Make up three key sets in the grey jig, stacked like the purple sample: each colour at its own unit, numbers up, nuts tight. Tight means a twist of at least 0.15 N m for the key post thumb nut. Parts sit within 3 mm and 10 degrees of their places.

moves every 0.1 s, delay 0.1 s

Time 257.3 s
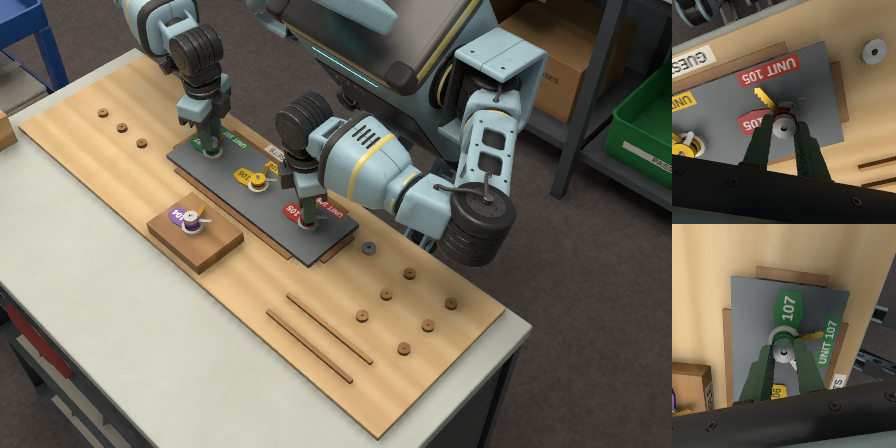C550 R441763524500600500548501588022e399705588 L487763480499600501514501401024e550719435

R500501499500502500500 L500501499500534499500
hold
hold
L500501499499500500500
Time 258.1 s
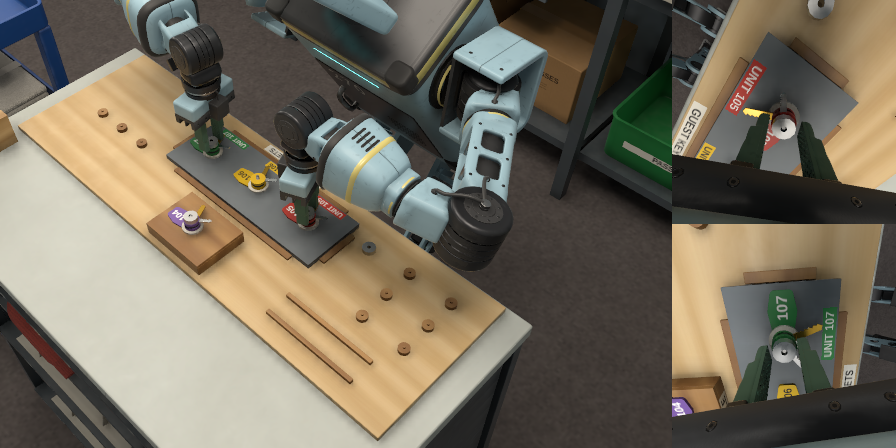C550 R441763523500600500557500582031e399705588 L487763479500600500463500407034e550721435

R500500501500496500500 L500500501500496500500
R500500500500477500500 L500500500500477500500e501496500
R500500500500456500500 L500500500500456500500
R500500500500446500500 L500500500500446501500e503492500
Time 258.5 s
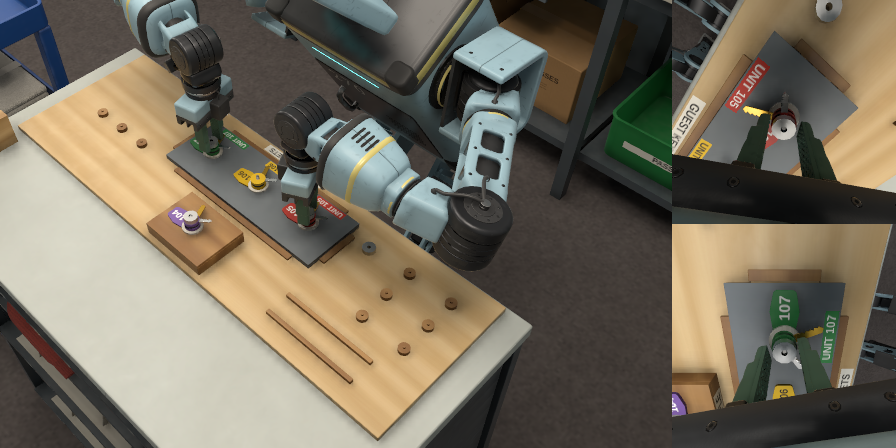C550 R441763523500600500544500590030e399705588 L487763479500600500477500403031e550720435

R500500500500444500500 L500500500501445501500
R500500500500444500500e498505501 L500499500501445500500
R500501500500444500500 L500500500500445500500
R500500500500444500500 L499500500500445500500e501492501
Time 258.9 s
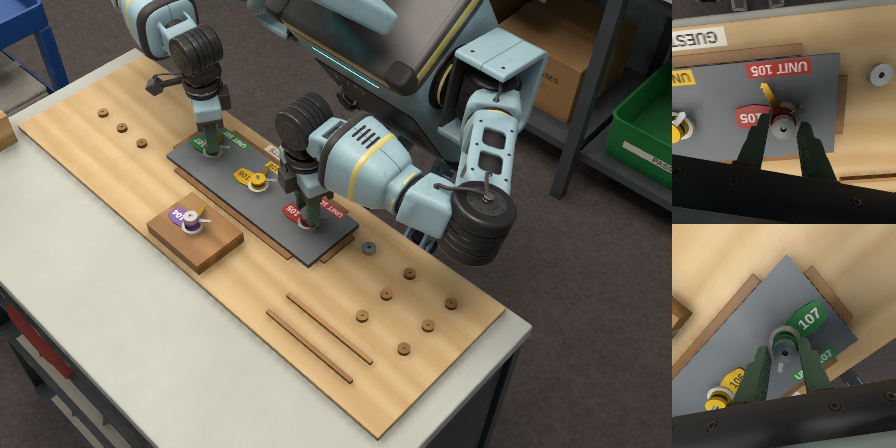C550 R441763523500600499464501593030e398709588 L487763479500600501555501417031e551718435

R500500500500444500500 L499500500500445501500
R500500500500444500500 L500499500500445501500
R500500500500444500500e499505499 L501500500501445500500e503492501
R500501500500444500500 L500500500501444500500
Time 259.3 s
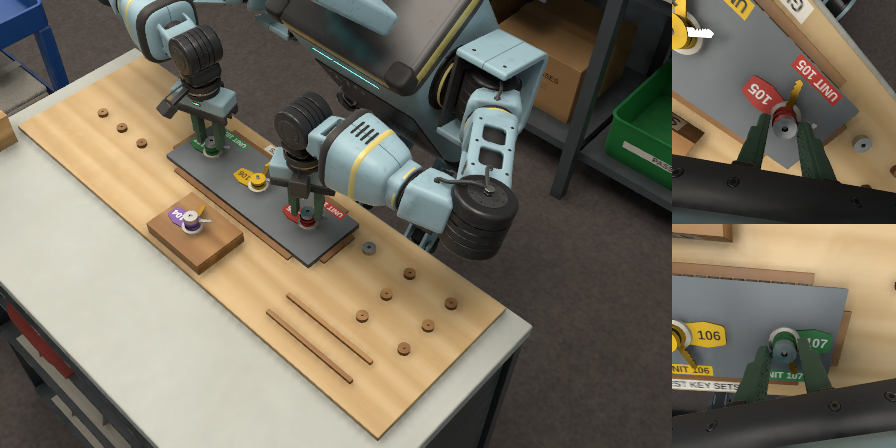C550 R441763523500600499406500535030e397713587 L487763479499600500599501484031e551715436

R500500500500444500500 L500500500500444500500
R500500500500445500500e499506499 L500500500500445500500e502492501
R500500500500445500500 L500500500500445500500
R500500500500444500500 L500500500500445500500
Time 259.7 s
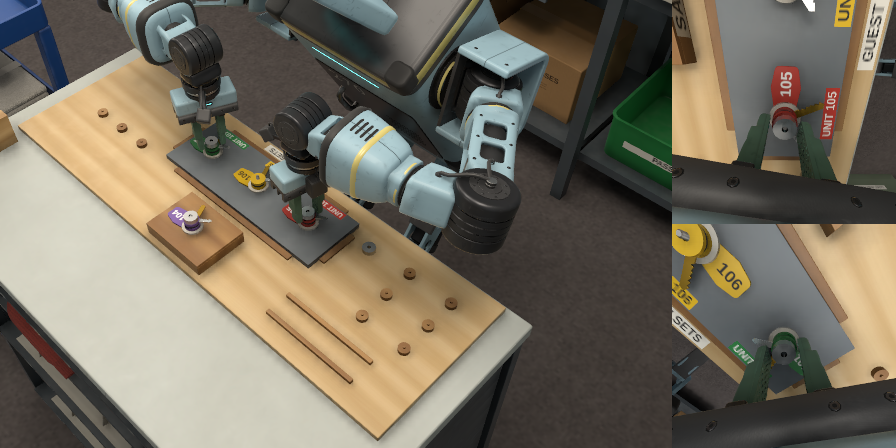C550 R441763523500600499412500453030e397715586 L487763479500600501578500563031e552711436

R500501500500444500500e499505499 L500500500500445501500e501493502
R499500500500444500500 L500500500500445501500
R500500500500444500500 L500500501500445500500e502489502
R500500500500445500500 L500500501500445500500
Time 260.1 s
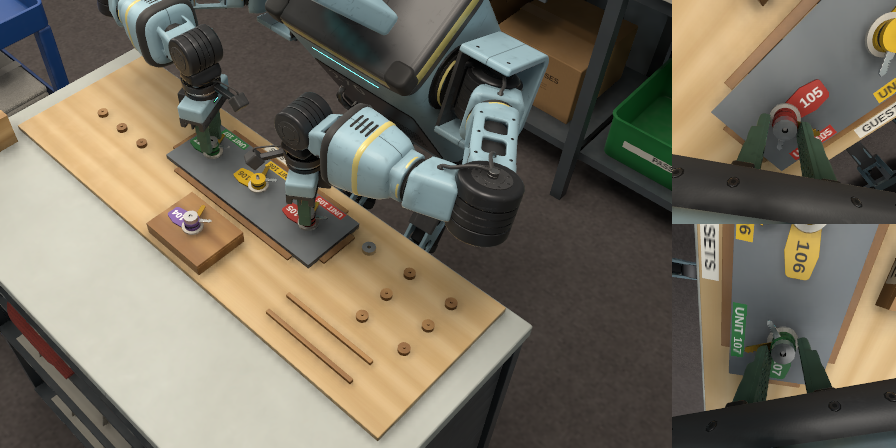C550 R441763523500600499476499403030e397718586 L487763479499600500506500600031e553708437

R500500500500444500500e500503499 L500500500500445500500
R500500500500444500500 L500500500501445500500
R500500500500444500500 L500500500500444500500
R500501500500444500500 L500500500500444500500e501490503
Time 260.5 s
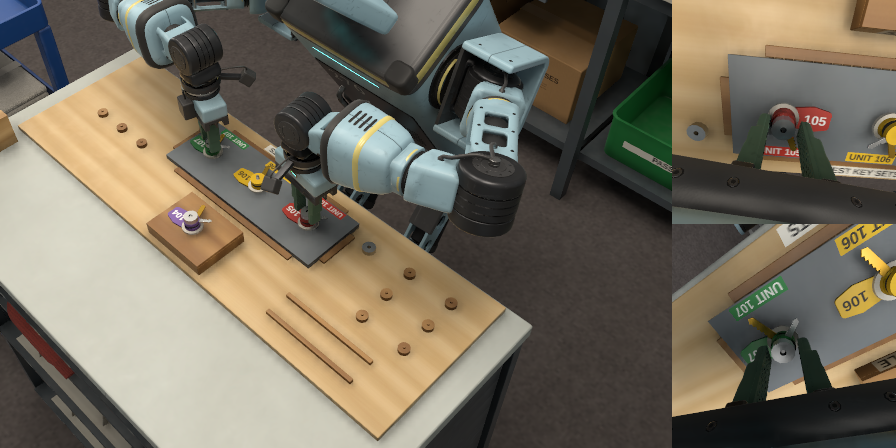C550 R441763523500600499556499417030e396720586 L487763479499600501430499572031e553704438

R500500500500445500500 L500500500500449500500
R500499500500445500500e500502499 L500500500500468500500
R500500500500448501500 L500500500
R500501500500467501500
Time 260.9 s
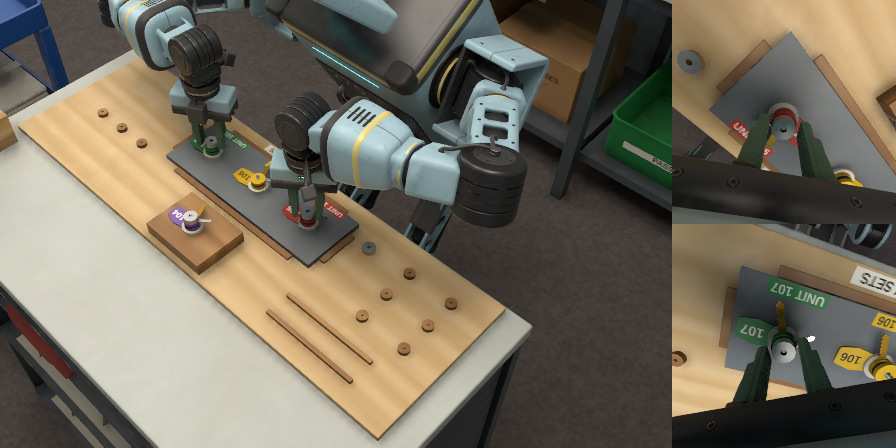C550 R441763523501600499599499487030e396723585 L487763479499600500401499510031e553701439

R500500500500488500500 L500499500500500500500
R500500500
L500500500
R500500500500501500489 L500500500500500500488
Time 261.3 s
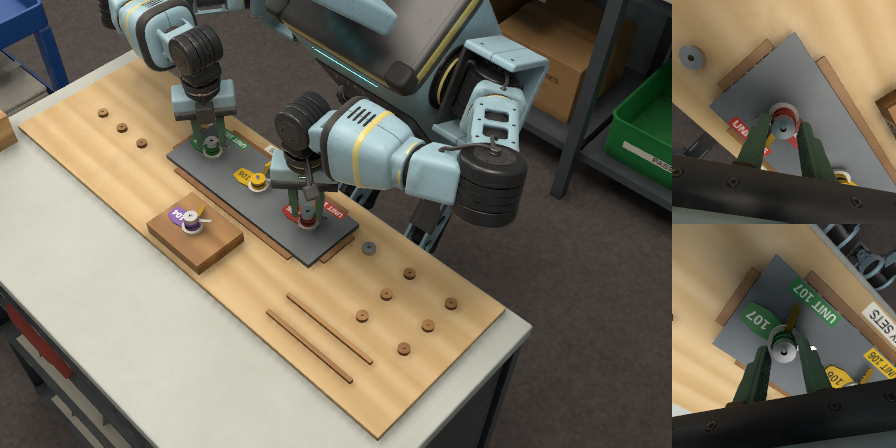C550 R441763523500600499599500516030e396724585 L487763479499600500400499509031e553701439

hold
R500500500500500500500
hold
R500500500500504500496 L500500500500504500500
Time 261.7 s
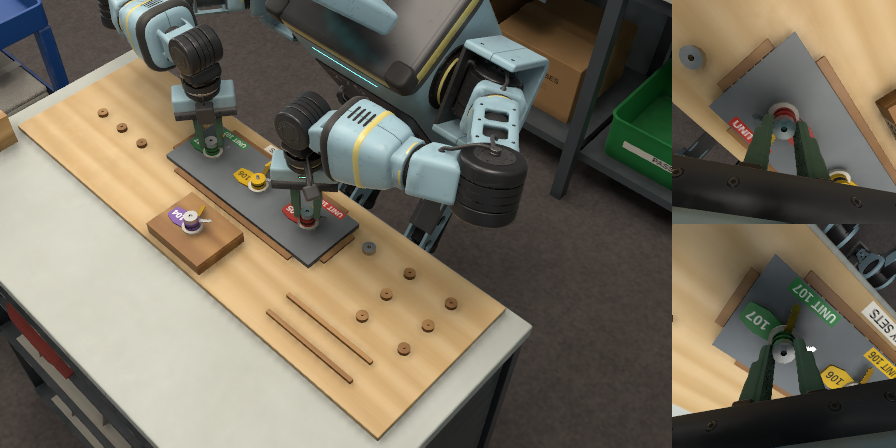C550 R441763523500600499599500516023e396724585 L487763479499600500400499509023e553701439

R500500500500523500500 L500500500500524500495
R500500500500544500500 L500500500500544500500e499507498
R500500500500554500500 L500501500500553500500
R500500500500556500500e500493502 L500501499500555500500e499508498
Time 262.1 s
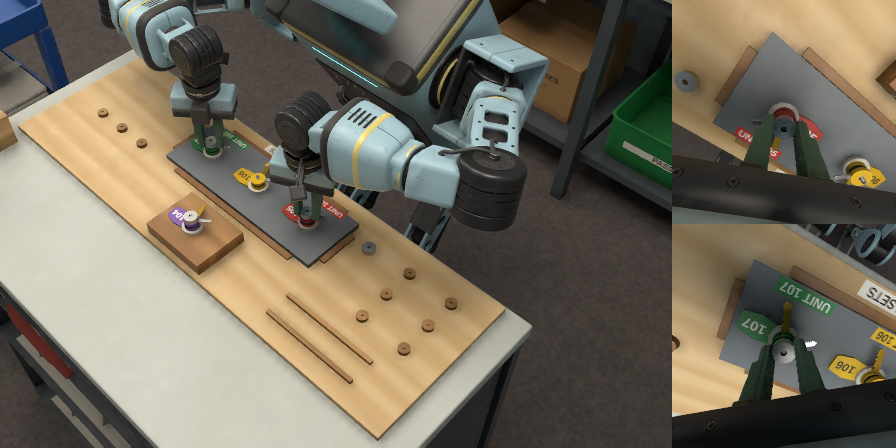C550 R441763523500600499598500482022e396723585 L487763479500600500409499542023e553703438

R500500500500556499500 L500500499500556500500
R500500500500556499500 L500500500500556500500
R500500500500556500500e500493502 L500500500500556500500e499508498
R501500499500556500500 L500501499499556500500
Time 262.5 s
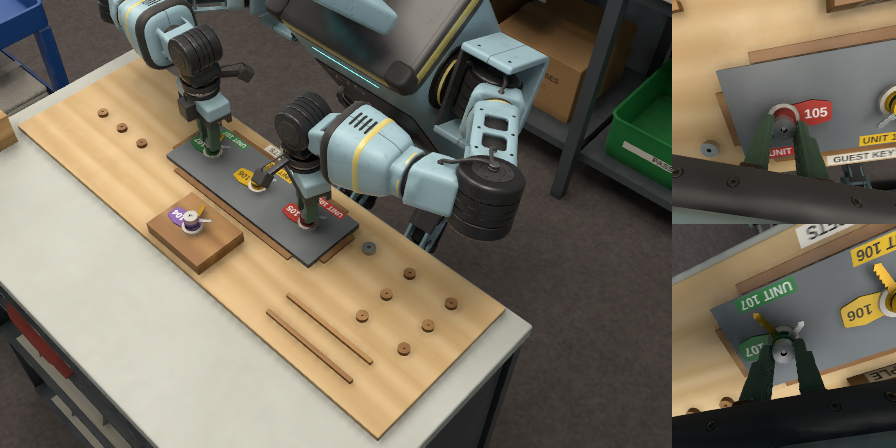C550 R441763523500600500552500414022e396721585 L487763479500600501470499595022e553707437

R501500499499556500500 L500501499499555500500
R501500499499556500500 L500500499500555500500e499506499
R500500499499555500500 L500500499500556500500
R500500499499556500500e501493502 L500500499500556500500
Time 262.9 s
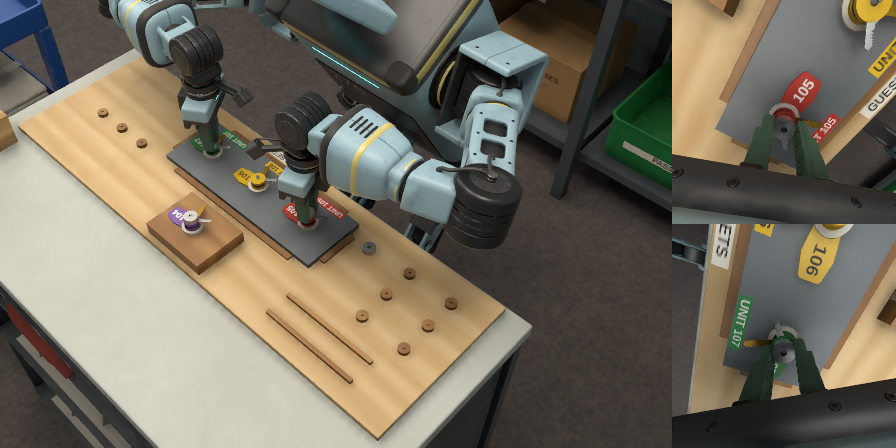C550 R441763524500600500471500404022e397718586 L487763480500600501551500586022e552710436

R500500499499556500500 L499501499499555500500
R500500499500556500500 L499501499499555500500e500506498
R500500499500556500500 L499500499500556500500
R500500499499556500500e501492502 L499500499500556500500
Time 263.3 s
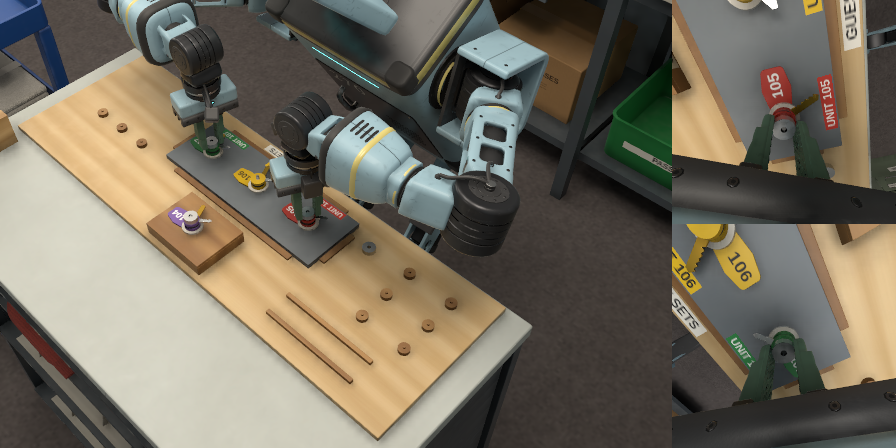C550 R441763524500600500409500458022e397715586 L487763480500600500598500520022e551713436

R500500499499556500500 L499501499500556500500
R500500499499556500500 L500501500500556500500e499504500
R500500499500555500500 L500501499500555500500
R500500499500555500500e502490501 L500501499500555500500
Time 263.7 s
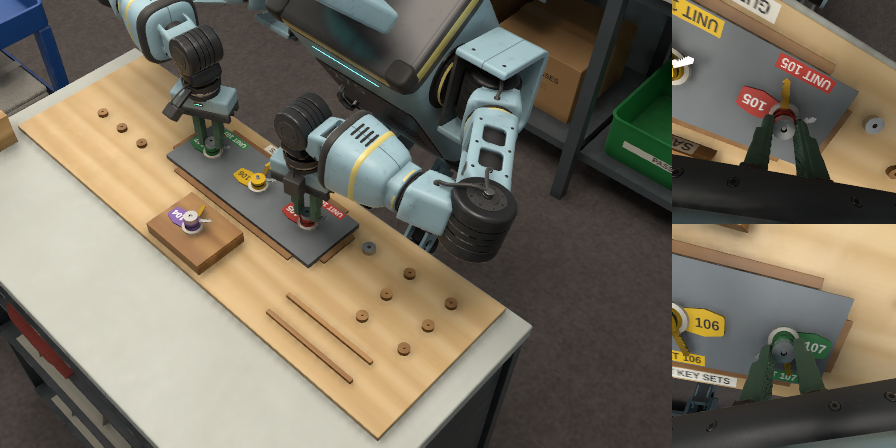C550 R441763524500600499408500540022e397713587 L487763479500600501580501440022e551716435

R500500499500556500500 L500501499499556500500
R500500499499556500500 L500501499499556500500
R500500499499556500500 L499501499499555500500e498504500
R500500499500556500500 L499501499500552500500
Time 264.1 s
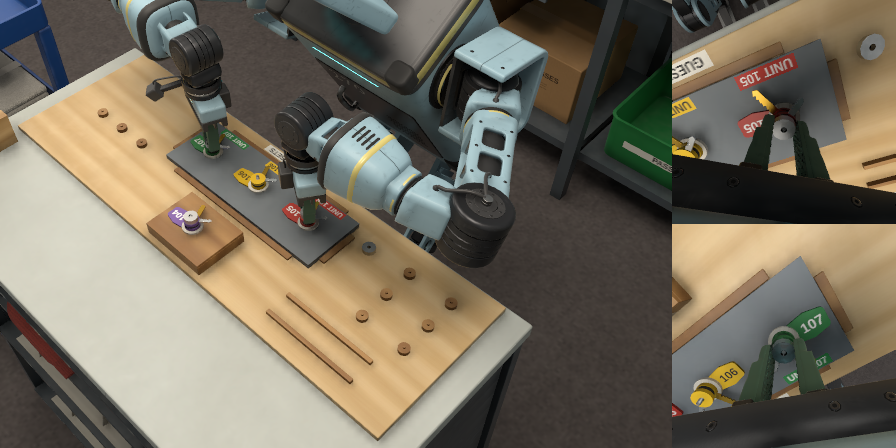C550 R441763524500600499468501595022e398709588 L487763480499600501509501400022e550720435

R500500499500556500500e502491501 L500501499500533500500
R500500499500552500500
R500500499500533500500
L499501499499500500500
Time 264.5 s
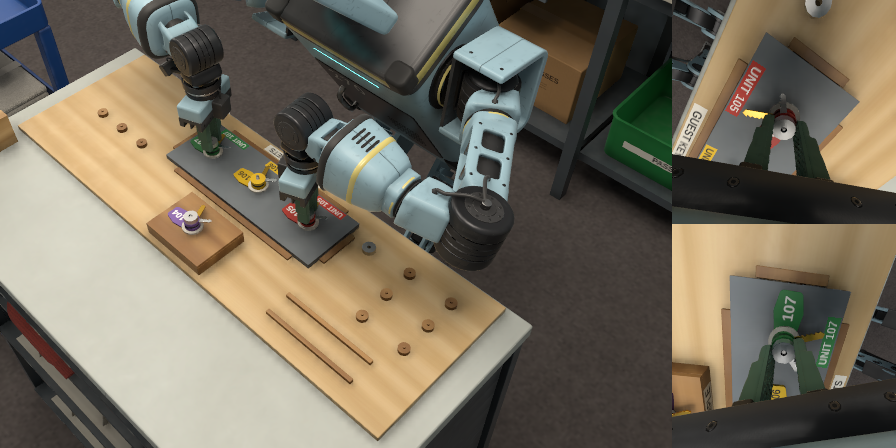C550 R441763524500600500548500588022e399706588 L487763480500600501460501408022e550721435

hold
hold
L500500500500500500500
hold
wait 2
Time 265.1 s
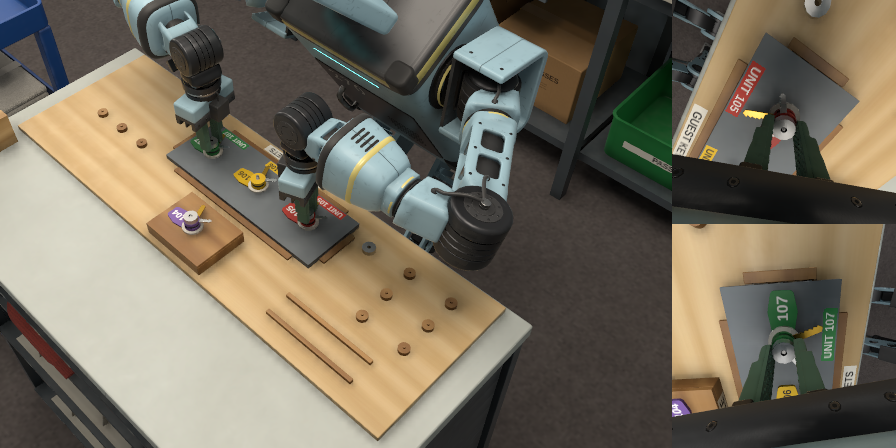C550 R441763523500600500556500583022e399706588 L487763480500600501460501408022e550720435

R500500499499500500510 L500500499500500500510
R500500499499500500508 L500500499500500500508
hold
hold
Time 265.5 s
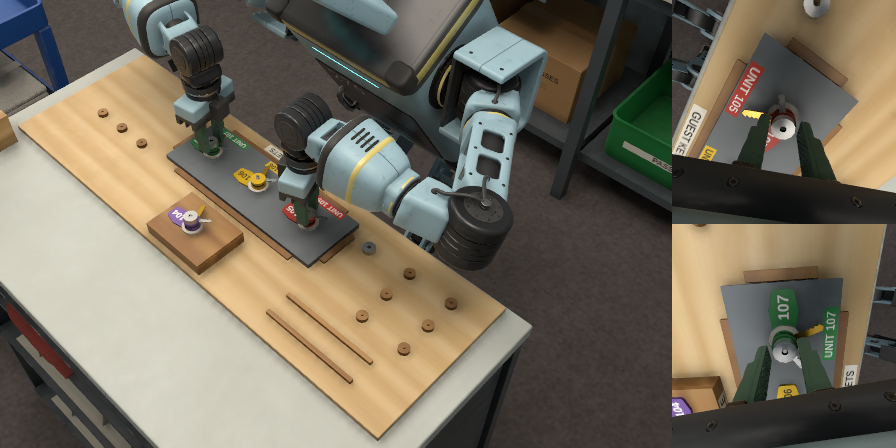C550 R441763523500600499556501583030e399706588 L487763479500600501460501408030e550720435

R500500501500499500500 L500500501500498500500
R500500500500481500500 L500500500500481501500e504487500
R500500500500459500500 L500500500500459501500e506482501
R500500500500447500500 L500500500500447500500
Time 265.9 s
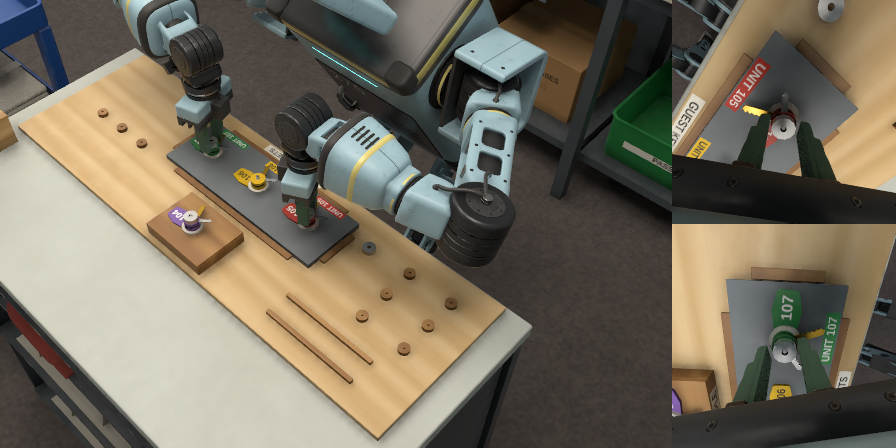C550 R441763523500600499539501592030e398706588 L487763479499600500479500402030e550718435

R499500500500445500500 L500500500500444500500
R499500500500445500500e499506499 L499500500500444500500e501492501
R500500500500444500500 L500500500500444500500
R501499500500444500500 L500500500500444500500
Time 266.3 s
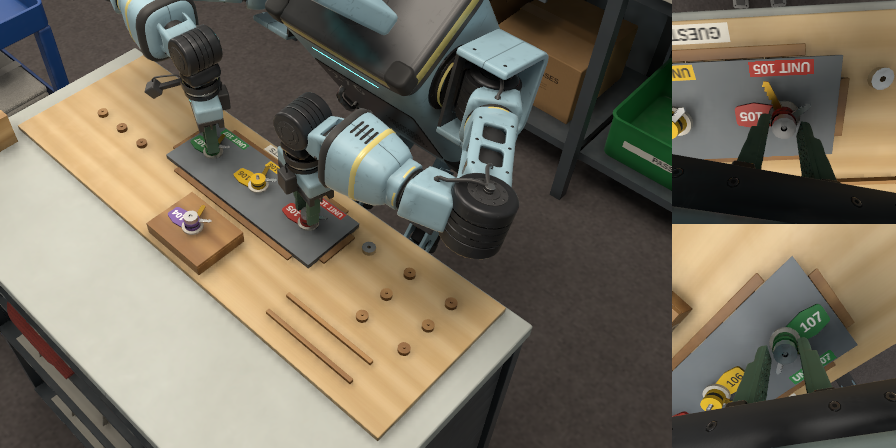C550 R441763523500600499458501591030e398710588 L487763479500600500559500419030e551714436

R500500500500444500500e499506499 L500500500501445501500e503492501
R499500500500444500500 L500500500501445501500
R500500500500444500500 L500499500500444500500
R500500500500445500500 L500500500500445500500
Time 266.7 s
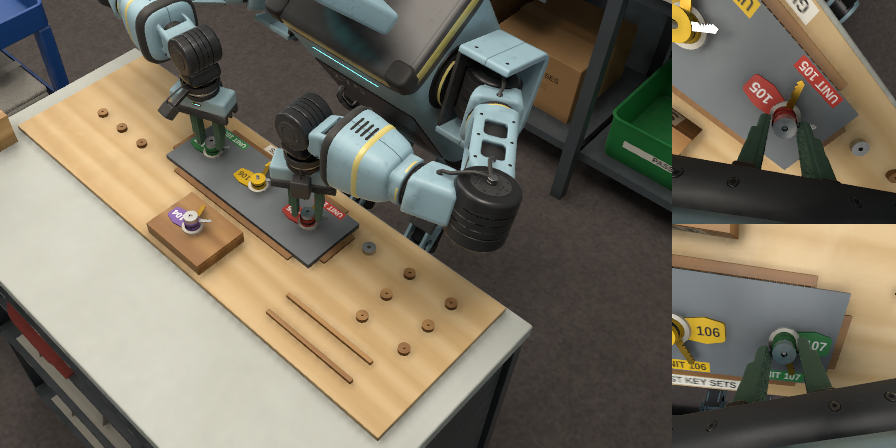C550 R441763523500600500404501529030e397713587 L487763479499600501599501490030e552711436

R500500500500446500500e499504500 L500500500500446500500
R500500500499446500500 L500500500500446500500
R500500500500445500500 L500500500500445500500
R500500500500445500500e500506499 L500500501500445501500
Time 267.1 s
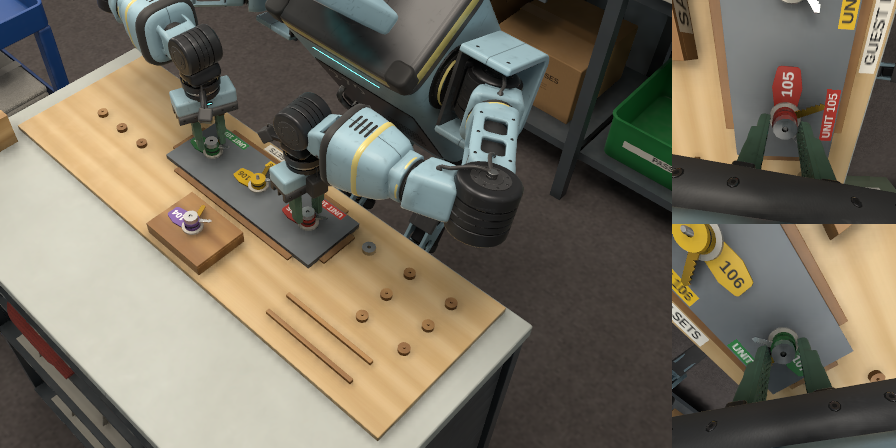C550 R441763523500600499414500450030e397716587 L487763479500600500575500566030e552709437

R500500500500445500500 L500500500500444501500
R500500500500444500500 L500500500500444500500e502490502
R500501500500444500500 L500500500500444500500
R500500500500444500500e500503499 L500499500500445500500
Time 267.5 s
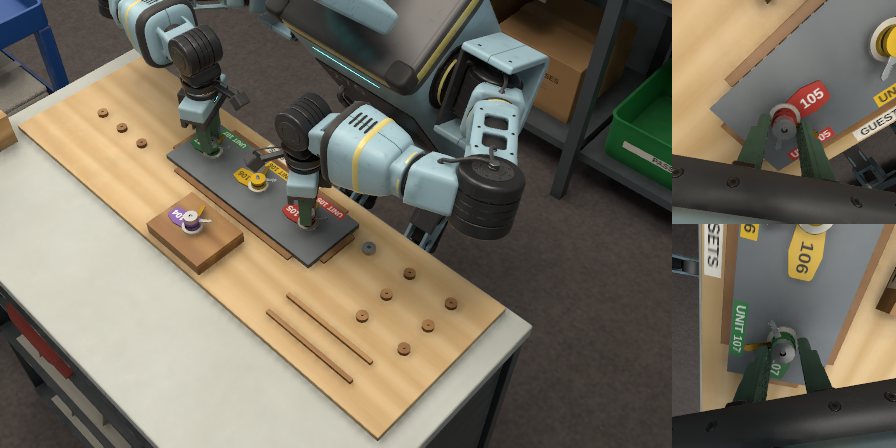C550 R441763523500600499480500402030e396719586 L487763479499600500501500600030e553706437

R500500500500444500500 L500500500500445500500
R500500500500444500500 L500500500500444500500e501490503
R500501500500444500500 L500500501501444500500
R500500500500445500500e500503499 L500499500500444501500
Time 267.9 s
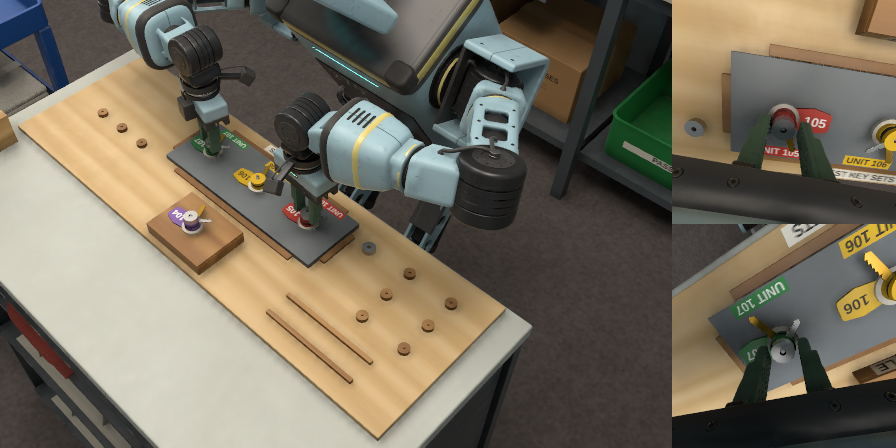C550 R441763523500600499560499420030e396721585 L487763479500600500426500568030e553702438

R500499500500445500500 L500500500500444500500
R500499500500444500500 L500500500500444500500e500488505
R500501500500445500500 L500500500500445500500
R500501500500461500500 L500500500500461500500
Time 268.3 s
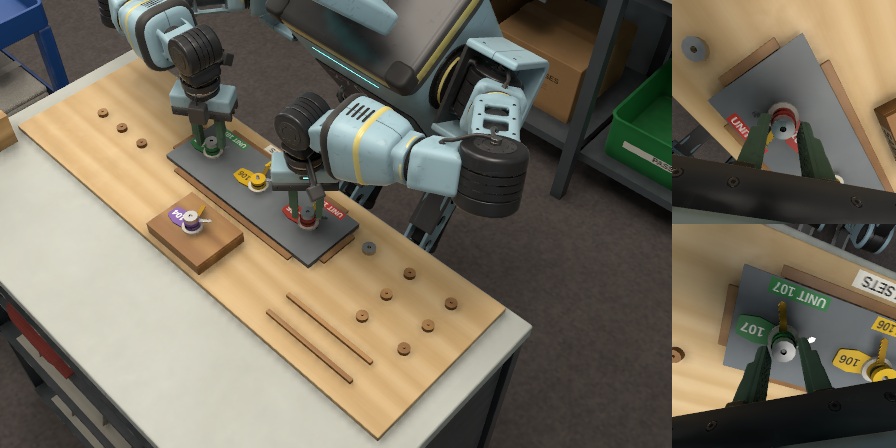C550 R441763523500600500600499491030e396723585 L487763479499600500401499490030e553698440

R500500500500483500500 L500500501500484500500
L500500500500497500500
hold
R500500500500500500489 L500500500500500500489
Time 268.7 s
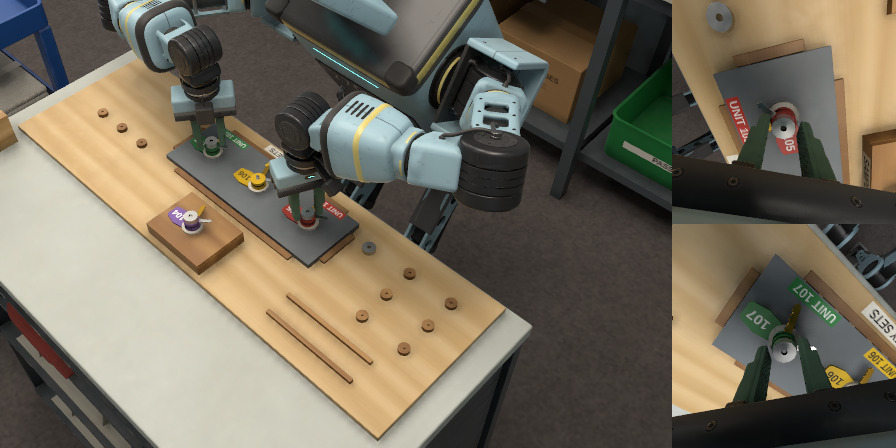C550 R441763523501600500599500516030e396725584 L487763479499600500406499466030e554696441

hold
hold
hold
R500500500500501501496 L500500500500501500500
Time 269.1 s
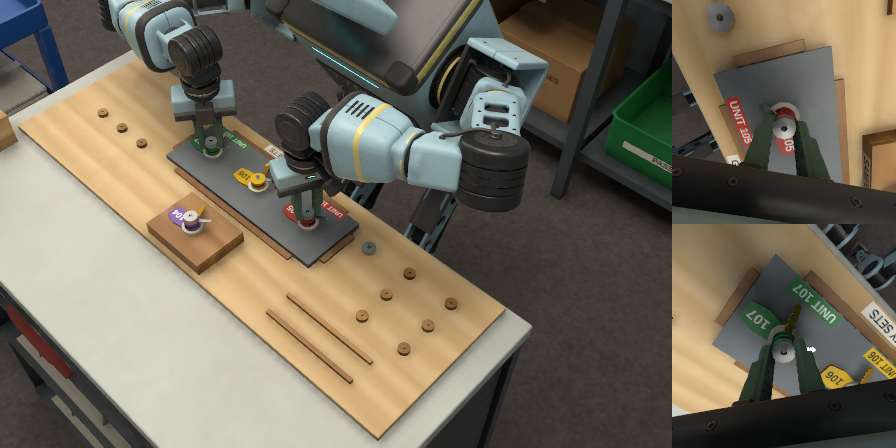C550 R441763523501600499599500516023e396725584 L487763479499600500406499466023e554696441

R500500500500517501500e499496502 L500500500500517500496
R500500500500540500500 L500500500500539500500
R500500500500552500500 L500500500500552500500e499508497
R500500500500555500500 L500500499500555500500
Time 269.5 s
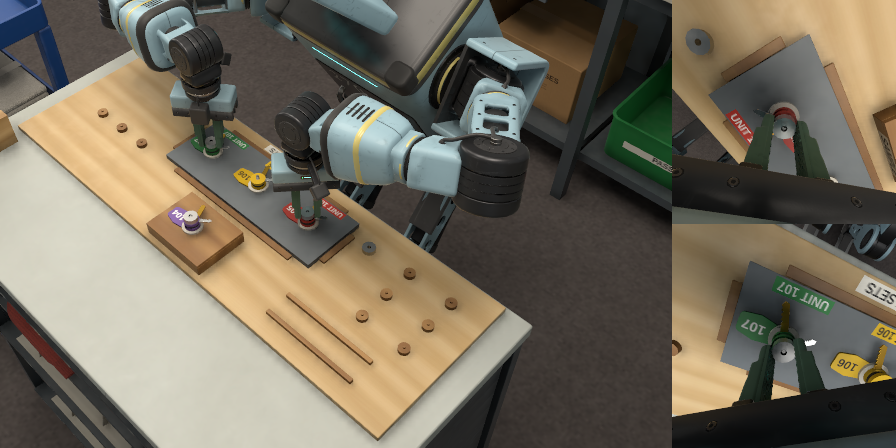C550 R441763523500600500597500477023e396724585 L487763479499600500400499503023e553698440

R500500500499556500500e500494502 L499500499500555500500
R500500500499556499500 L499500499500555500500e499509497
R500500500500556499500 L500500500500556500500
R500500500500556499500 L500500500500556501500
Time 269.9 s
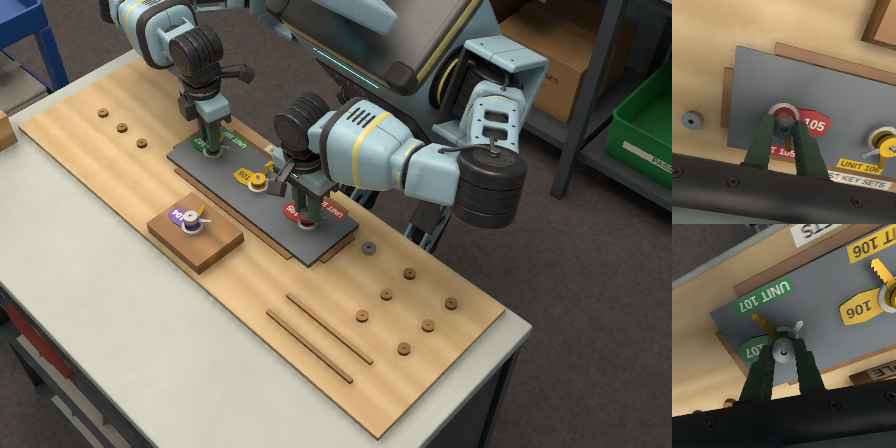C550 R441763523500600499548499412023e396721585 L487763479500600501435499576023e553702439

R501500499500556500500e500493501 L500501499500556501500e501509497
R501500499500556500500 L500501499500555500500
R500500499499556500500 L499500499499555500500
R500500499499556500500 L499500499499556500500e498508498
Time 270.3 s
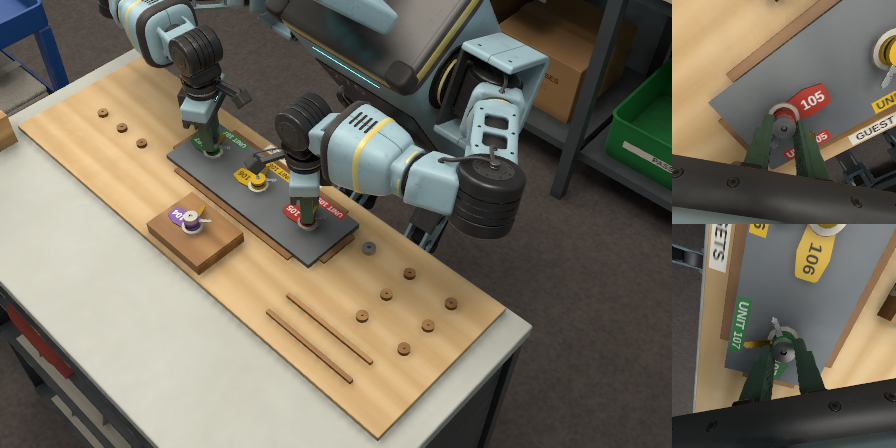C550 R441763523500600500467500406023e397718586 L487763479500600501513499599023e553706437

R500500499500556500500 L499500499500556500500
R500500499500556500500e501492502 L499501499500555500500e500506498
R500500499499555500500 L499501499500555501500
R500500499499555500500 L499501499499556501500
